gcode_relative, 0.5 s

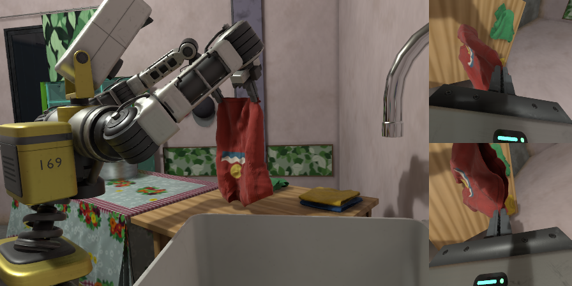R 587 -90 404, 56 14 -82, 82 5 57, 3. L 580 65 405, 57 -9 -82, 82 5 57, 3. Base. Camera -309 -838 400, 68 72 -12, 72 -69 -5

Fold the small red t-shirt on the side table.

T1 G91 G1 X0.0 Y0.0 Z0.0 A0.0 B0.0 C0.0 S0.7
T2 G91 G1 X0.0 Y0.0 Z0.0 A0.0 B0.0 C0.0 S0.4
